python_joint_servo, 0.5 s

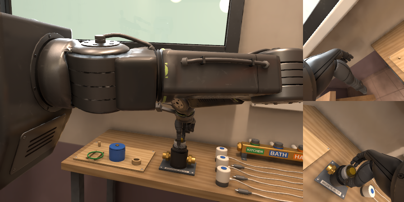R joints 102 75 -118 117 50 -52 64, 504 -336 97, 1 -1 -100, 99 -10 1, 44, tips 13 9 104, 20 65 105, 5 65 106, -9 35 47, -18 35 43. L joints 120 46 -112 111 75 -67 69, 544 163 259, 0 0 -100, -100 0 0, 81, tips 13 10 103, 18 -89 104, 3 -90 105, -11 -90 102, -24 -88 86. Torso joints 638. Base. Camera -262 -338 387, 97 14 -20, 15 -99 5
right.servo_j([1.772, 1.313, -2.056, 2.040, 0.869, -0.908, 1.119])
right.gripper.move(0.044)
right.move_thumb(0.013, 0.009, 0.104)
right.move_index(0.020, 0.065, 0.105)
right.move_middle(0.005, 0.065, 0.106)
right.move_ring(-0.009, 0.035, 0.047)
right.move_little(-0.018, 0.035, 0.043)
left.servo_j([2.100, 0.810, -1.947, 1.941, 1.313, -1.177, 1.198])
left.gripper.move(0.081)
left.move_thumb(0.013, 0.010, 0.103)
left.move_index(0.018, -0.089, 0.104)
left.move_middle(0.003, -0.090, 0.105)
left.move_ring(-0.011, -0.090, 0.102)
left.move_little(-0.024, -0.088, 0.086)
torso.move(0.638)
base.move(0.000, 0.000, 0.000)

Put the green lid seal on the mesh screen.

right.servo_j([1.851, 1.256, -2.025, 2.112, 0.991, -0.953, 1.019])
right.gripper.move(0.071)
right.move_thumb(0.013, -0.003, 0.104)
right.move_index(0.020, 0.081, 0.105)
right.move_middle(0.005, 0.081, 0.106)
right.move_ring(-0.009, 0.034, 0.055)
right.move_little(-0.018, 0.033, 0.047)
left.servo_j([2.101, 0.810, -1.946, 1.939, 1.315, -1.178, 1.197])
